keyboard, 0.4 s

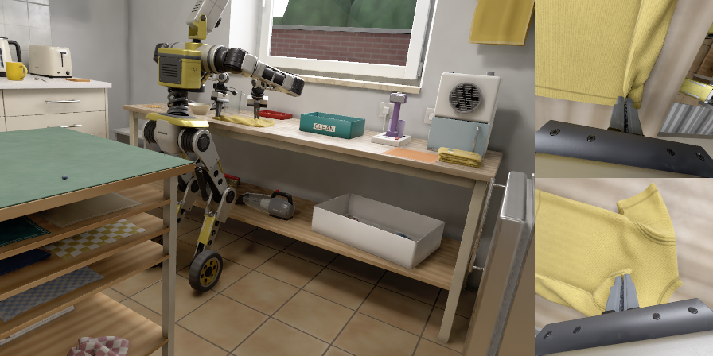R -36 299 2224, 0 93 36, 100 0 -2, 3. L -257 312 2301, -8 99 -13, -52 -15 -84, 2. Base. Camera 1121, 2 28 96, 100 -8 0

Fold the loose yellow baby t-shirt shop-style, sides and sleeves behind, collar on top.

R> d4 f11 w9 i1 q1 x2 L> d1 f3 w3 k1 j1 x2
